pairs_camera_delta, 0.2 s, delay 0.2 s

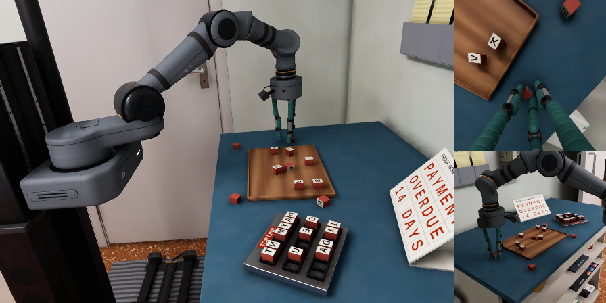R 202 -52 1093, 9 91 40, -95 -4 30, 30. Base. Camera 424, -9 -91 -39

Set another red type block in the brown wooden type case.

position x=+0 y=+1 z=+0 grip=-30 | base forward=+0 left=+0 turn_left=+0.0
